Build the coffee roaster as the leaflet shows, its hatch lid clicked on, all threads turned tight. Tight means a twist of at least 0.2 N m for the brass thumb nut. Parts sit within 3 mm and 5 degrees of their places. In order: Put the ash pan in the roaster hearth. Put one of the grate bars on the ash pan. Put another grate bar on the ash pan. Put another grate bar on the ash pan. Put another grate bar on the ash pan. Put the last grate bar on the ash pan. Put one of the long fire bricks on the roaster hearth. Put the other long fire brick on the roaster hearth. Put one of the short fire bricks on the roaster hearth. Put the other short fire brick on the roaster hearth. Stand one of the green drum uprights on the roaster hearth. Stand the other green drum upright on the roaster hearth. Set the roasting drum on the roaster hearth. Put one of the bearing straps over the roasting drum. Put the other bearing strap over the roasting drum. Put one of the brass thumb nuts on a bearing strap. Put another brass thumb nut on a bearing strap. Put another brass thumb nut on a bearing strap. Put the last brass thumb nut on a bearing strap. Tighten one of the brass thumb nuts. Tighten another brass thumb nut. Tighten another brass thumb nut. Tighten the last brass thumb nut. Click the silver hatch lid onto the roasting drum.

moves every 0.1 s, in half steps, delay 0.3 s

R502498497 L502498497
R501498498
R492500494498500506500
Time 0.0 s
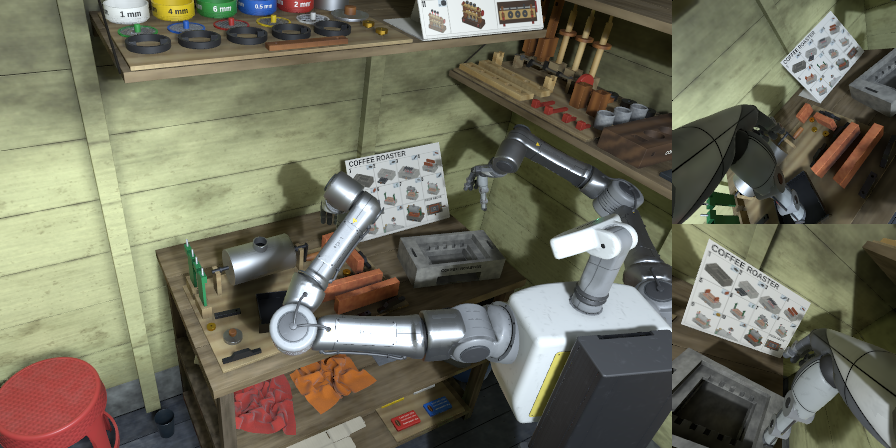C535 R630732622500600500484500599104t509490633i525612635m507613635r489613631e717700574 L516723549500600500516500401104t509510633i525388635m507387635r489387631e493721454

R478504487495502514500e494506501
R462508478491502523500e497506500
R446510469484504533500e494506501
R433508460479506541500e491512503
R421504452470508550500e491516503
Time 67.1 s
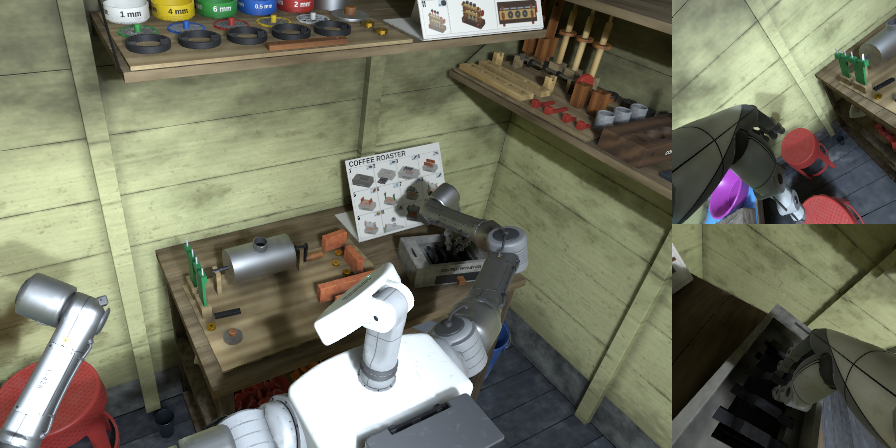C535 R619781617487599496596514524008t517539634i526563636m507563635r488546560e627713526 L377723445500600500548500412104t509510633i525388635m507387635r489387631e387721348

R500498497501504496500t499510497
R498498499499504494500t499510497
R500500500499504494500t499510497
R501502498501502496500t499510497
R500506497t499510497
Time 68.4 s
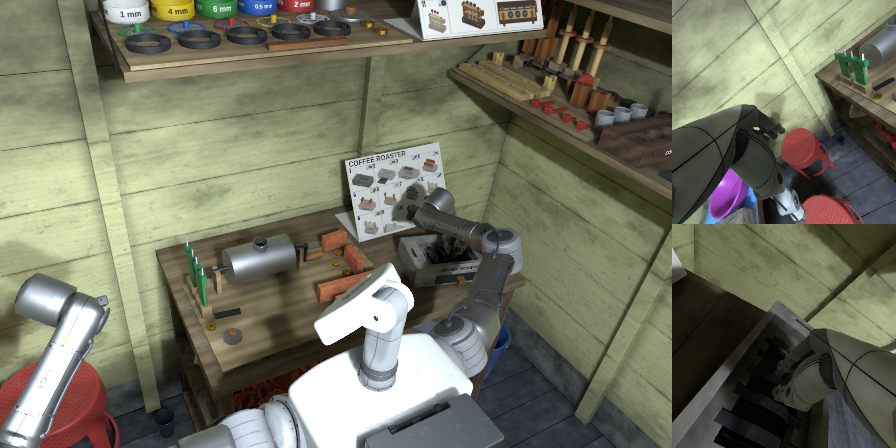C535 R619785617491600496597509521008t517539634i526563636m507563635r488546560e624716528 L377723445500600500548500412104t509510633i525388635m507387635r489387631e387721348

Rt498510497
Rt498511497
R500500497t499508497i499495498m500496498
R500498497t500503499i500498499m500499499
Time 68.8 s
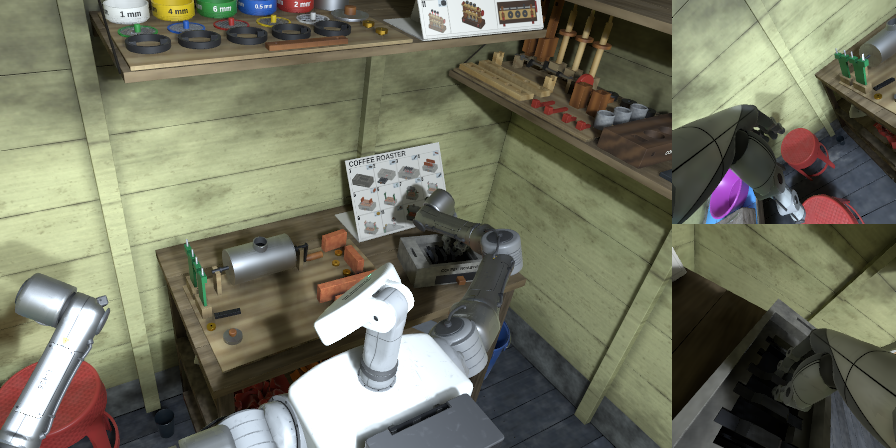C535 R619786617491600496597509521008t517539634i526562636m507563635r488546560e624717528 L377723445500600500548500412104t509510633i525388635m507387635r489387631e387721348

Rt500499500i500501500m500501500
R501496498
R500490497t500499500i500501500m500501500
R500474497t500499500i500501500m500501500
R501462498t500497500i500503500m500503500
R501472498t499496500i500504500m500504500
Rm500502500r500498504
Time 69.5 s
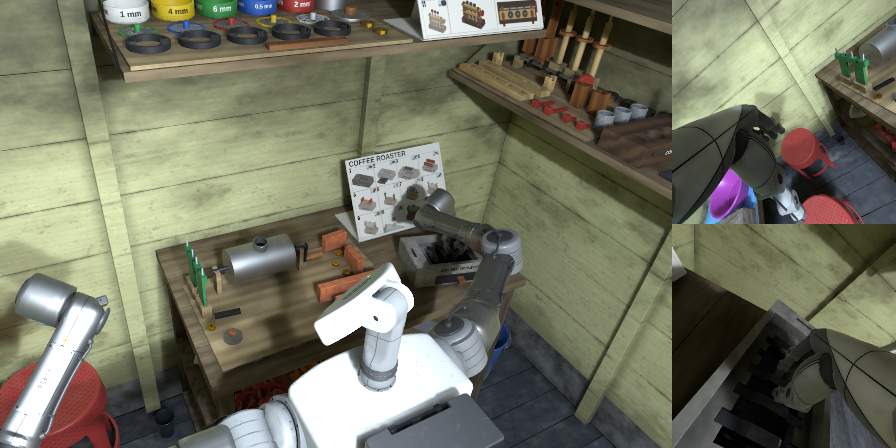C535 R619785617491600496597509521012t516537634i526565636m507565635r488546560e625715527 L377723445500600500548500412104t509510633i525388635m507387635r489387631e387721348

Rr500499506
R501498498i499500500r501499506
Rr501499506
Rr501499505
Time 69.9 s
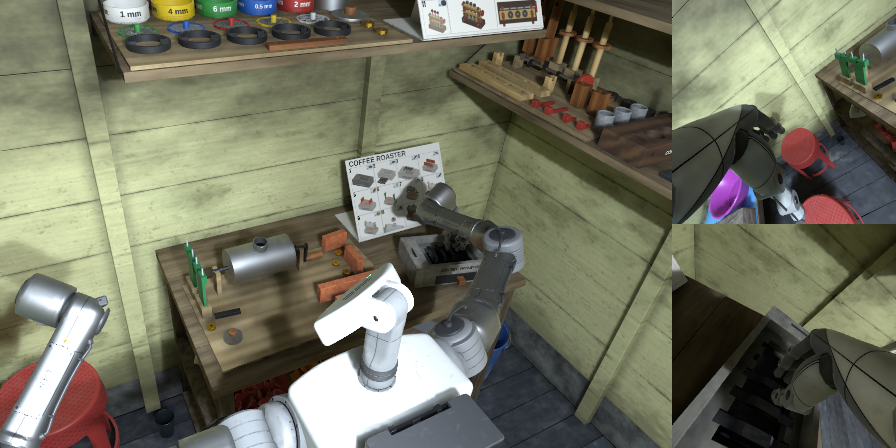C535 R619780617491600496597509521018t516534634i526568636m507568635r488546561e625714527 L377723445500600500548500412104t509510633i525388635m507387635r489387631e387721348

Rr500499504
R502498497
hold
Rr500500501
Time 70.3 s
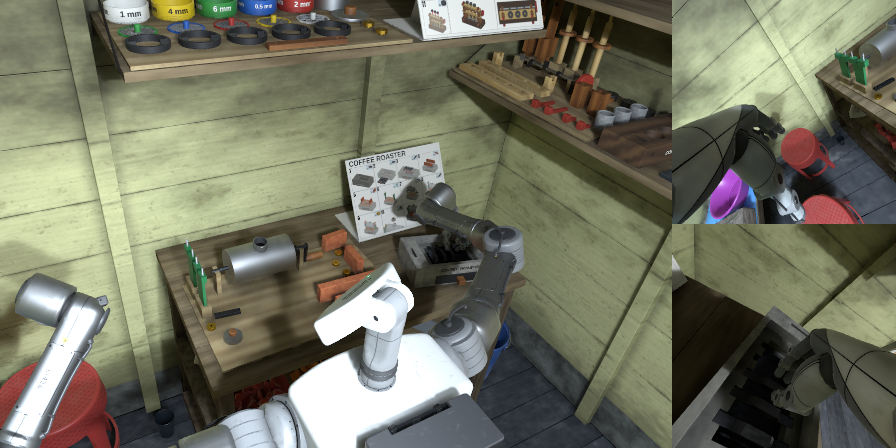C535 R619780617491600496597509521019t516533634i525568636m507568635r489544569e625714527 L377723445500600500548500412104t509510633i525388635m507387635r489387631e387721348

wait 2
Rt500499500i500502500
Rt498490502i499513503m499492494
Rt496475502i498529502m498480474
Rt494465500i494535500m499480458
Rt495467497i495531496m500488458
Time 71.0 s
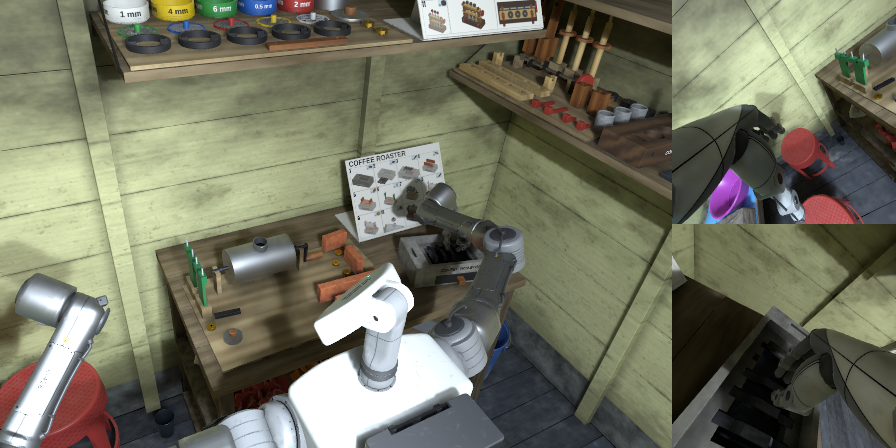C535 R619780617491600496597509521020t516533634i525569636m507568635r489544571e625714527 L377723445500600500548500412104t509510633i525388635m507387635r489387631e387721348

Rt497479496i494517496m501498471
Ri496507497
hold
Rm500500498
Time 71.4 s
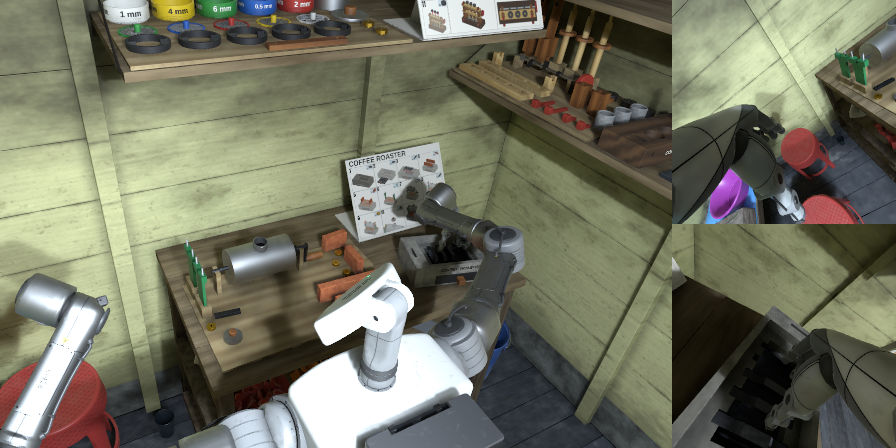C535 R619780617491600496597509521065t510496635i520608636m506546590r489544571e625714527 L377723445500600500548500412104t509510633i525388635m507387635r489387631e387721348

R498492496500498500500t501506501i499498500
R494482491501494498500t501509501i499496500
R490476486501490498500t502512501i500493500
R490474486501488498500t502511500i500496499
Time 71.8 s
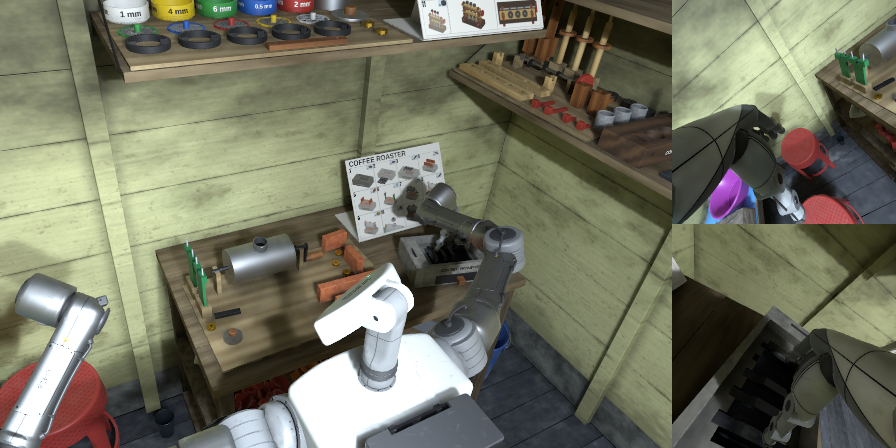C535 R619780617491600496597509521071t509490633i517608636m506547581r489544571e625714527 L377723445500600500548500412104t509510633i525388635m507387635r489387631e387721348

R486476485501486496500t502510500i500497498
R480482479501480496500t502510500i500496499e518482488
R475486473501474496500t502510500i500493499e525480481
R475486470503472495500t502510500i500490500e524480483
